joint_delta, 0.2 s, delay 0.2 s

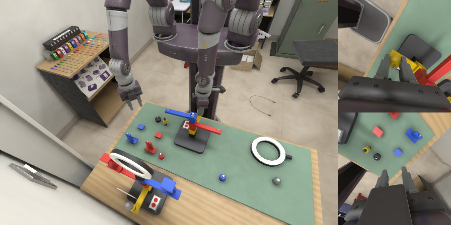R joints 0 26 37 91 0 26 -49, 437 -190 196, 0 0 -100, 76 -65 0, 36. L joints -19 21 56 103 -76 -2 26, 306 97 120, 1 -4 -100, 93 36 -1, 27. Torso joints 840. Base. Camera 809 227 765, -53 -33 -78, -41 90 -11

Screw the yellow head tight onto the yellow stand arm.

L498488511502687503658473 B500500500
